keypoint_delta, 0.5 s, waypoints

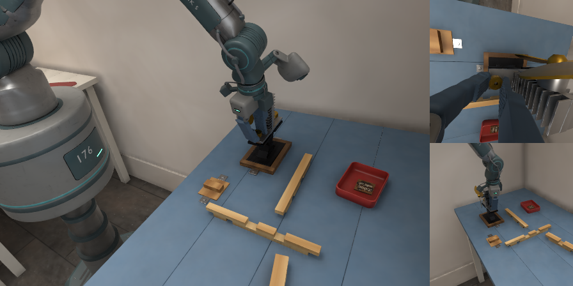R 70 418 630, 13 97 22, 69 -25 68, 22. Base. Camera 1340, -7 58 81, 99 12 0

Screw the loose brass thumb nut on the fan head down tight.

R497497502494504493518498501 B500500500
